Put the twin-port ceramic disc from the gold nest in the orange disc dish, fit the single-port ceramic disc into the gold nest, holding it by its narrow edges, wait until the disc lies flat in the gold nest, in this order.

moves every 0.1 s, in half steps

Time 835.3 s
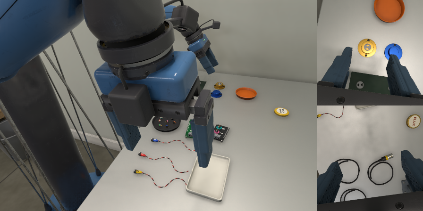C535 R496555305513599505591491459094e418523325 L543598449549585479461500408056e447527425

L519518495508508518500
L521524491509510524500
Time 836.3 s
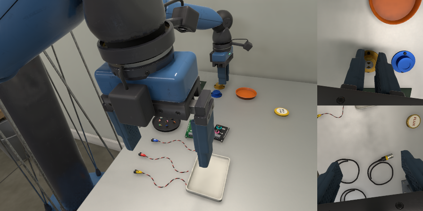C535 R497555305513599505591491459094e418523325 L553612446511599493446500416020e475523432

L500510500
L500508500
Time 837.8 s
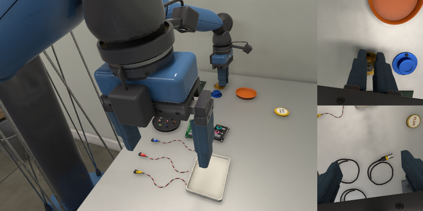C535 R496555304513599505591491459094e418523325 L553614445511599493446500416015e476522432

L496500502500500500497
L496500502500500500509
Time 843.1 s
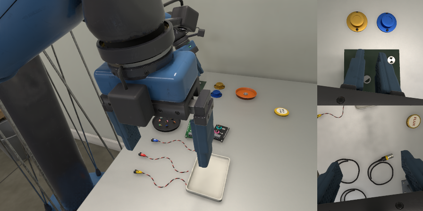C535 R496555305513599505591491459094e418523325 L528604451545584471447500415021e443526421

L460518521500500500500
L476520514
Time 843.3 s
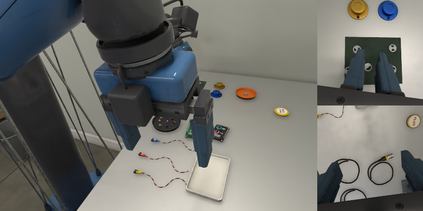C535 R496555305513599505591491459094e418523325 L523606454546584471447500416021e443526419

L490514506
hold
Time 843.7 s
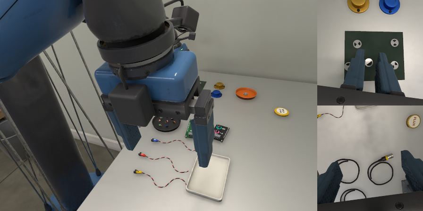C535 R497555305513599505591491459094e418523325 L522608454545584471446500416021e443526419

L502514497502500504500
L506528494503500506500
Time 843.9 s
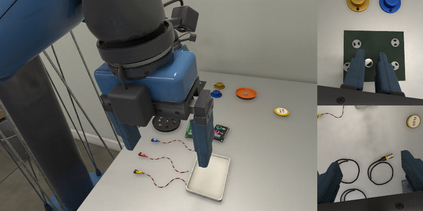C535 R496555305513599505591491459094e418523325 L522610454544585472447500416021e444526420

L505530496
L501526498502500504500
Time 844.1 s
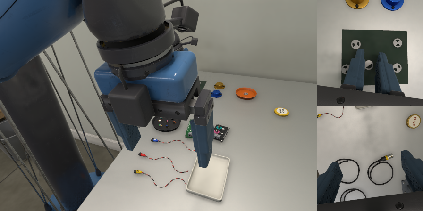C535 R496555305513599505591491459094e418523325 L522613453543586472446500416021e445526421

L500516500
L500508500
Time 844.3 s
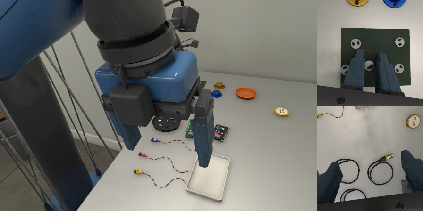C535 R497555305513599505591491459094e418523325 L523615454542587473447500416021e445526422

hold
hold
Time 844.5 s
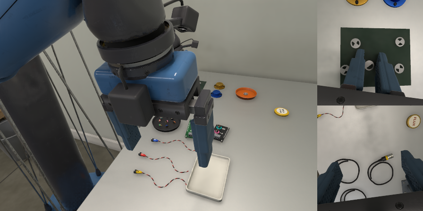C535 R496555305513599505591491459094e418523325 L522615453542587473447500416021e446526422

L500500500500500500497
hold
hold
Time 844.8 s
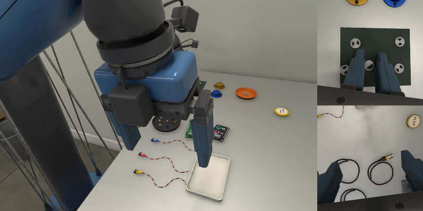C535 R496555305513599505591491459094e418523325 L522615453542587473446500416021e445526422

L500500500500500500496
hold
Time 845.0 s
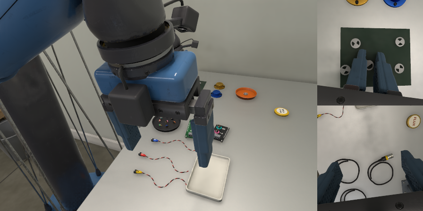C535 R496555305513599505591491459094e418523325 L522615453542587473447500415016e445526422

L500500500500500500497
hold
hold
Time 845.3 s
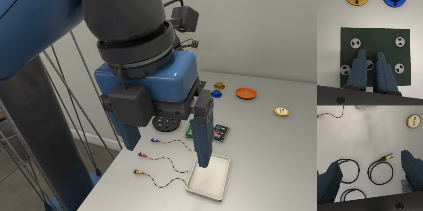C535 R496555305513599505591491459094e418523325 L522615453542587473447500415015e445526422

L501488498500500500496
L504476498500500500509
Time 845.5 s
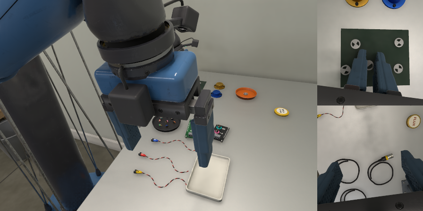C535 R497555305513599505591491459094e418523325 L523614453542587473447500415015e445526422

L516468496501498503500
L535466492503494506500
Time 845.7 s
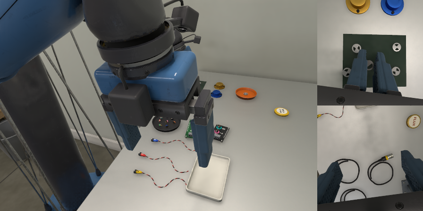C535 R496555305513599505591491459094e418523325 L525610453541588475448500415015e444526421

L558472488507490511500
L579480484508486514500
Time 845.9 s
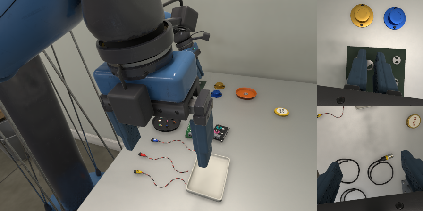C535 R496555305513599505591490459094e418523325 L532607451537590479452500412016e446526423

L584492482507486516500
L582502483507486516500
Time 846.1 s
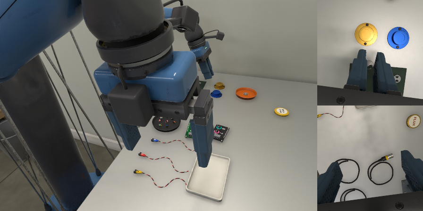C535 R496555305513599505591490459094e418523325 L540607449534592483455500411016e452527427

L569510485506488513500
L551514488506490510500
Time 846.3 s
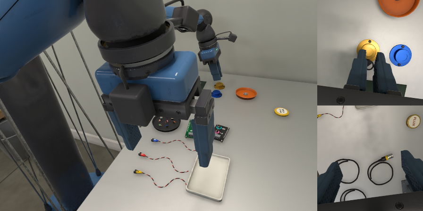C535 R497555305512599505591491459094e418523325 L549608447529595487460500408016e459526429

L530518492
L514518496501498503500
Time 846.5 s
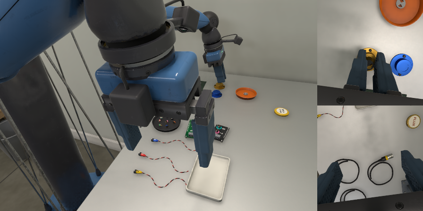C535 R497555305513599505591491459094e418523325 L552611447527596489462500408016e464525431

hold
hold
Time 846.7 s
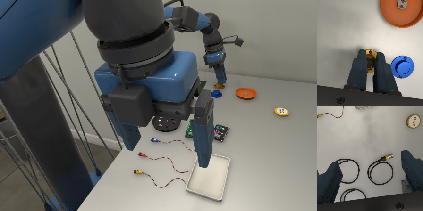C535 R496555305513599505591491459094e418523325 L552611447527596489462500407016e466525431

L499500502
hold
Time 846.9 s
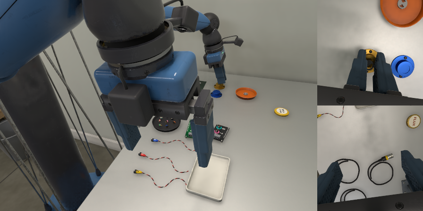C535 R496555305513599505591491459094e418523325 L552611447527596489462500407016e466525431

L500500500
L500504500
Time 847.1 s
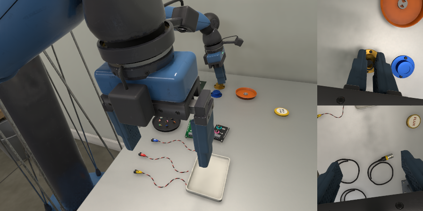C535 R496555305513599505591491459094e418523325 L552612447527596489462500407016e466525431

L500508500
L500506500
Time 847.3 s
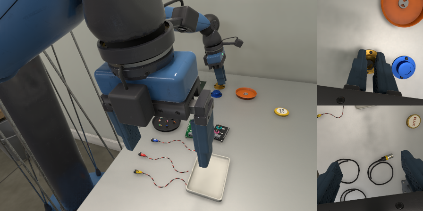C535 R496555305513599505591491459094e418523325 L552613447527596489462500407016e466525431

L500504500
hold
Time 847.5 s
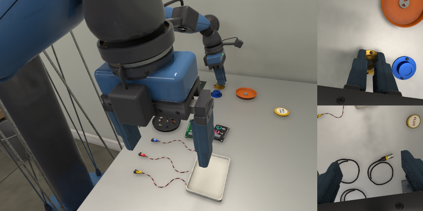C535 R496555305513599505591491459094e418523325 L552613447527596489462500407016e467525431

L501500498
hold
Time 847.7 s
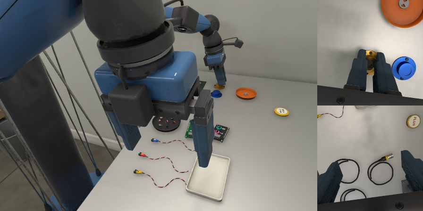C535 R496555305513599505591491459094e418523325 L552613447527596489462500407016e467525431

L501500498500500500510
L502500501500500500504
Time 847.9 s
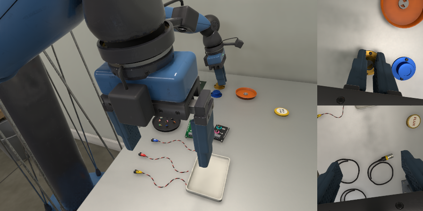C535 R496555305513599505591491459094e418523325 L552613446527596489462500407016e467525431

hold
hold
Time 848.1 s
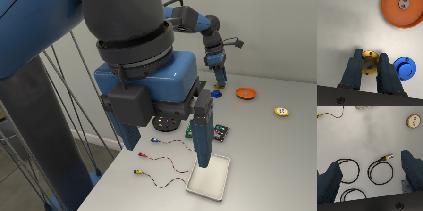C535 R496555305513599505591491459094e418523325 L553613447527596489462500407026e467525431

L500500500500500500497
hold
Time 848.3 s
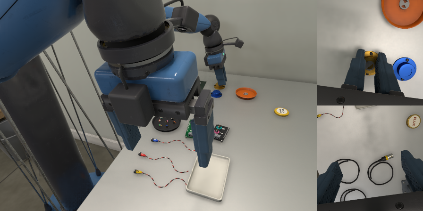C535 R497555305513599505591491459094e418523325 L553613447527596489462500407020e467525431

hold
hold
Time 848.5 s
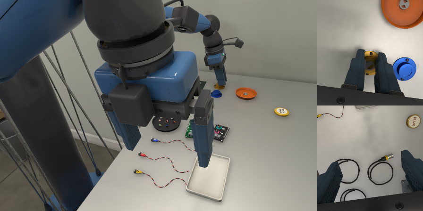C535 R496555305513599505591491459094e418523325 L553613447527596489462500407022e467525431

hold
L500500500500500500497
hold
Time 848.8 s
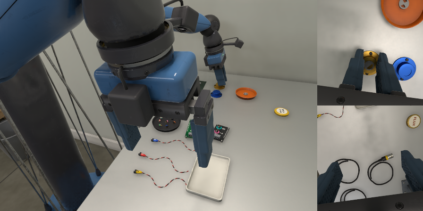C535 R496555305513599505591491459094e418523325 L553613447527596489462500407023e467525431

hold
L498486499500500500523
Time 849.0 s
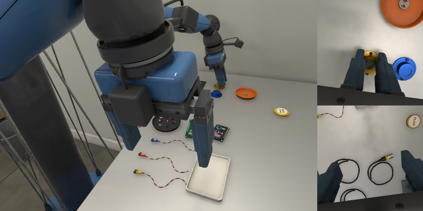C535 R496555305513599505591491459094e418523325 L553613447527596489462500407020e467525431

L497472501499500497500
L490462506498500492500
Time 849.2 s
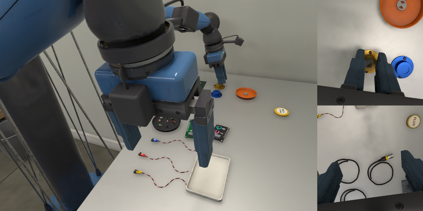C535 R497555305512599505591491459094e418523325 L552610447527595489462500407027e465525431

L481454510495500485500
L471448511491500479500
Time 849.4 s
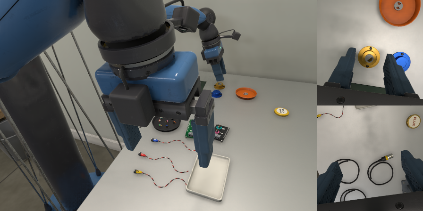C535 R497555305512599505591491459094e418523325 L550605448532594487462500407046e459526429

L462444513489500475500
L461448515489500475500
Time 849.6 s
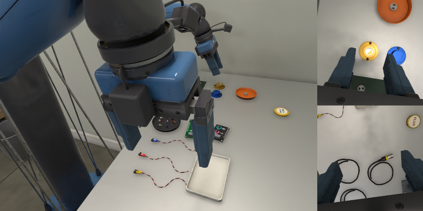C535 R497555305512599505591491459094e418523325 L547600449539591484462500407046e452527427

L467458513490500478500
L474468513494500483500
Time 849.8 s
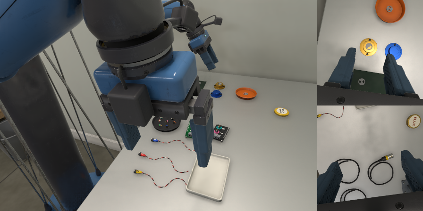C535 R496555305513599505591490459094e418523325 L542594450549585480462500407046e446526424

L481478510495500488500
L491490504
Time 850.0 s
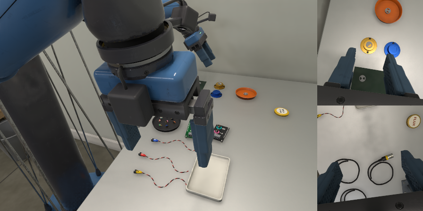C535 R496555305513599505591491459094e418523325 L540592451552583479462500407046e443526422

L497498501
hold
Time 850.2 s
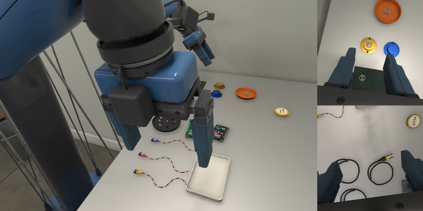C535 R496555305513599505591491459094e418523325 L540591452553582478462500407046e443526422

hold
hold
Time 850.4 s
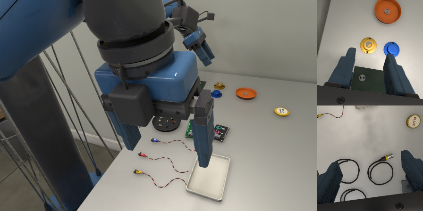C535 R497555305513599505591491459094e418523325 L540591452553582478462500407046e443526422

hold
hold
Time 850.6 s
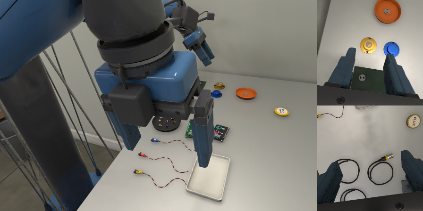C535 R496555305513599505591491459094e418523325 L540591452553582478462500407046e443526422

hold
hold
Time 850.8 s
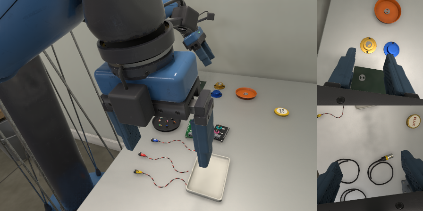C535 R496555305513599505591491459094e418523325 L540591452553582478462500407046e443526422

hold
hold
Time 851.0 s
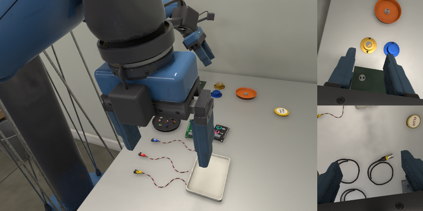C535 R496555305513599505591491459094e418523325 L540591452553582478462500407046e443526422

hold
hold
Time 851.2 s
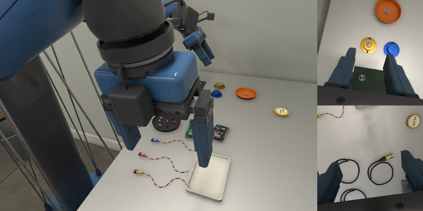C535 R496555305513599505591491459094e418523325 L540591452553582478462500407046e443526422

hold
hold
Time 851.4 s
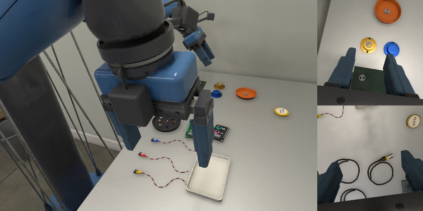C535 R496555305513599505591491459094e418523325 L540591452553582478462500407046e443526422

hold
hold
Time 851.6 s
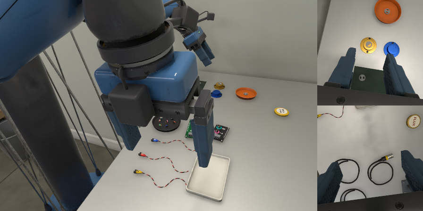C535 R496555305513599505591491459094e418523325 L540591452553582478462500407046e443526422

hold
hold
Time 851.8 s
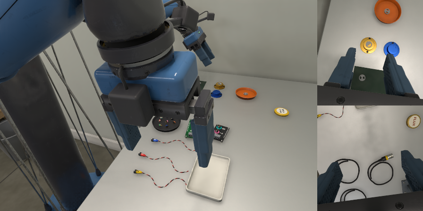C535 R496555305513599505591491459094e418523325 L540591452553582478462500407046e443526422

hold
hold
